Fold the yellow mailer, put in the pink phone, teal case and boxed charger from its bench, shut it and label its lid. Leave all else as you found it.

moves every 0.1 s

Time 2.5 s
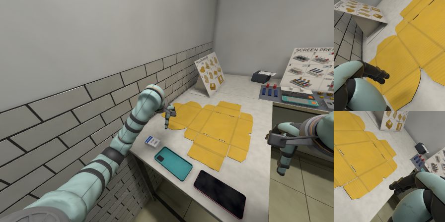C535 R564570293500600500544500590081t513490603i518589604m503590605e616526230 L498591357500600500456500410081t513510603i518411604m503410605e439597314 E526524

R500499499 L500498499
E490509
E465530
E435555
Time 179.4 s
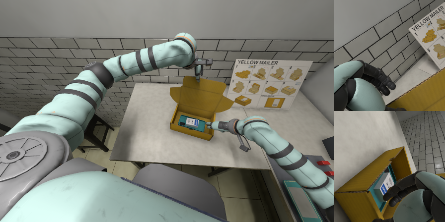C553 R562634319514591540406500533032t513517604i518562606m503562605e617599235 L539583358534594495467507406032t513483604i518438605m503438605e443560331 E518551

R500523498 L499528502
R499513498 L499516501
R499503498
L499499498
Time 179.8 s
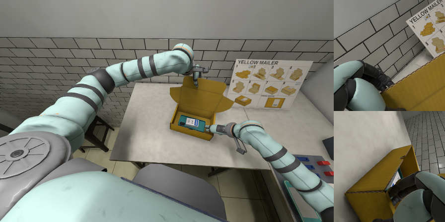C553 R562639318514591540406500533032t513517604i518562606m503562605e615602232 L539589358534594494466506406032t513483604i518438605m503438605e443565330 E518551

hold
Rt500502500i500496500m500497500 Lt500497500i500503500m500502500
Rt500505500i500494500m500495500 Lt500495500i500505500m500505500
Ri500494500 Lt500495500
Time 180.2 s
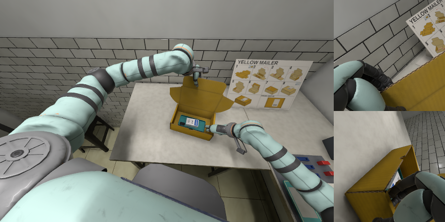C553 R562639318514591540406500533026t513520604i518557606m503558605e615602233 L539589358534594494466507406026t513480604i518442605m503441605e443565330 E518551

Rt500504500i500494500m500495500 Lt500496500i500505500m500505500
Rt500503500i500494500m500495500 Lt500496500i500505500m500505500
Rt500503500i500494500m500495500 Lt500496500i500505500m500505500
Rt500503500i500494500m500495500 Lt500496500i500505500m500505500
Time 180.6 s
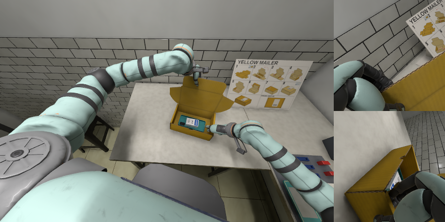C553 R562639318514591540406500533015t513524604i518551606m503553605e615602233 L539589358534594494466507406015t513475605i518448605m503447605e443565330 E518551

Rt500503500i500494500m500495500 Lt500496500i500505500m500505500
Rt500504500i500493499m500495500 Lt500496500i500505500m500505500
Rt500504500i500495500m500495500 Lt500496500i500505500m500505500
Rt499500500i500499499m500495500 Lt500495500i500505500m500505500
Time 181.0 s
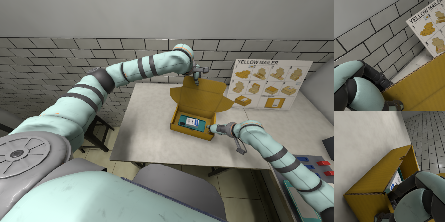C553 R562639318514591540406500533008t513526605i518546606m503547606e615602233 L539589358534594494466507406005t513471605i518453606m503453605e443565330 E518551

Rm500495500 Lt500495500i500506500m500505500
Rt500508498i499492498m500498499 Lt500495500m500504500
Rt502523492i498484494m501494496 Lt500494498i499505498m500502499
Rt505534483i498476487m501490493 Lt502480491i498513493m500506496
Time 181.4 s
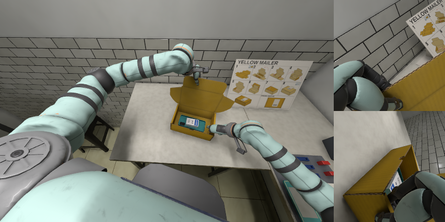C553 R562639318514591540406500533005t513527605i521543606m503545605e615602233 L539589358534594494466507406000t513468605i518456606m503456605e443565330 E518551

Rt505535480i496475485m501489493 Lt504469482i498521488m501510494
Rt505536480i494477486 Lt505466479i499523486m501511493
R499499499500500500500t505535481 L499498499t505467480i500524486
Rt505534481 Lm500512493
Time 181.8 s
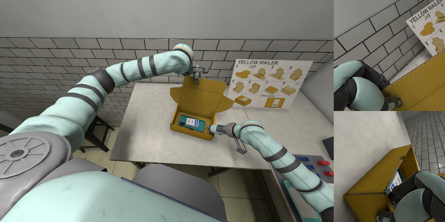C553 R562639318514591540406500533004t513528604i518544606m504545604e615602232 L539590358534594494466507406000t514466604i518457605m504457605e443565330 E518551

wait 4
L499497499
hold
hold
hold
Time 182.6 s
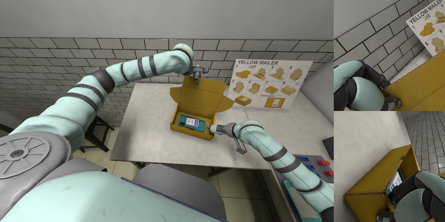C553 R562639318514591540406500533004t513528604i518544606m504545604e615602233 L539589358534594494466507406000t513466604i518457605m501457604e443565330 E518551

L497498496510499496500
L496499493521499493500
L496500491525500491500
L496501491525500491500
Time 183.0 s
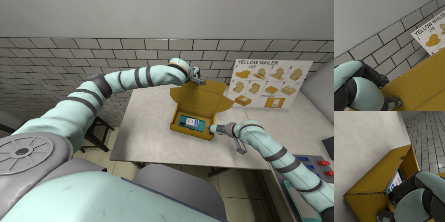C553 R562639318514591540406500533004t513528604i518544606m504545605e615602233 L538590357543589518469533411000t514466604i518457605m501457604e438572328 E518551

L497502492525500491500t503468481
L497504493526500491500
L497506493526500491500
Rt506534481 L497508493526500491500e493526485
